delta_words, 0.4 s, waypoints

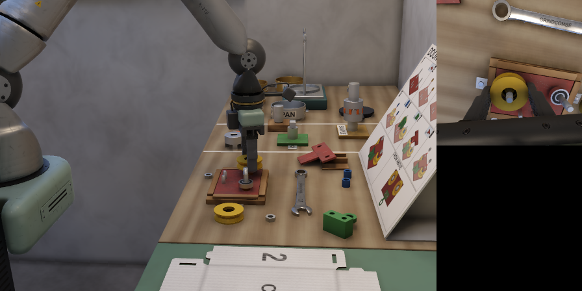R 50 411 1097, 0 100 0, 13 0 -99, 54. Camera 459, -1 32 95, 100 4 0

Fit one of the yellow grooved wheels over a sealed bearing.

R down 14 tipaway 0 close 10
